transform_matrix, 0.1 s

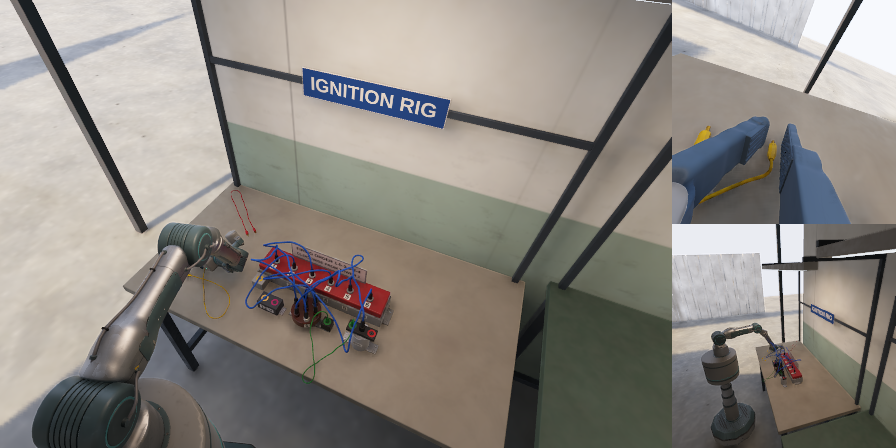R 753 157 38, 42 78 -46, 90 -44 7, 20. Base. Camera -141 -449 1179, 70 5 -71, 9 -100 2
matrix: 0.145 0.895 0.421 0.753 0.437 -0.440 0.784 0.157 0.888 0.071 -0.455 0.038; gripper: 0.020
base: 0.000 0.000 0.000

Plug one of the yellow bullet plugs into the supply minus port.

matrix: 0.165 0.917 0.363 0.757 0.522 -0.394 0.757 0.157 0.837 0.065 -0.544 0.029
